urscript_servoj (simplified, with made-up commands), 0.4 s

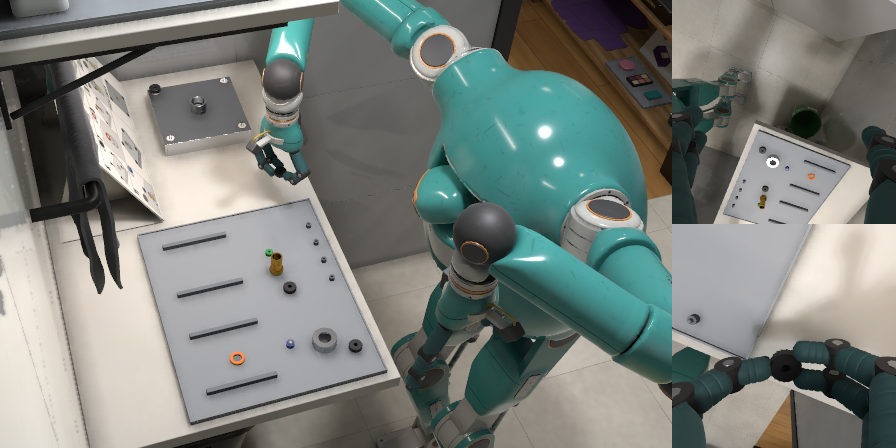R joints 68 95 -61 135 -89 77 -56, 320 -308 64, 0 0 -100, 41 -91 -1, 14, tips 0 -17 129, 12 15 131, -12 14 130. L joints 112 96 -64 115 -58 109 66, 339 320 319, -1 0 -100, 96 26 -1, 126, tips 0 75 145, 12 -74 147, -12 -74 147. Torso joints 469. Base. Camera 849 885 1350, -33 -59 -74, -90 42 6
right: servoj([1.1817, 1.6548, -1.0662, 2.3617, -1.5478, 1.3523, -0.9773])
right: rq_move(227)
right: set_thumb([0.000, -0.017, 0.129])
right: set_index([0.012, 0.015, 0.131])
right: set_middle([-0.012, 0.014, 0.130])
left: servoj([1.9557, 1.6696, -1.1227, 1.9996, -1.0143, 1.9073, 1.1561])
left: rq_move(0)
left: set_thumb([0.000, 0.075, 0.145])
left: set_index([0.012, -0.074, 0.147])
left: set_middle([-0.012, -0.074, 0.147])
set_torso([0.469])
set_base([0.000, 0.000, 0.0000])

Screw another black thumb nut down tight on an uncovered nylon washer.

right: servoj([1.0474, 1.9521, -1.0882, 2.2096, -1.4119, 1.1881, -1.6381])
right: rq_move(255)
right: set_thumb([0.000, -0.013, 0.127])
right: set_index([0.012, 0.010, 0.129])
right: set_middle([-0.012, 0.011, 0.129])
left: servoj([1.9561, 1.6686, -1.1228, 1.9994, -1.0152, 1.9082, 1.1567])
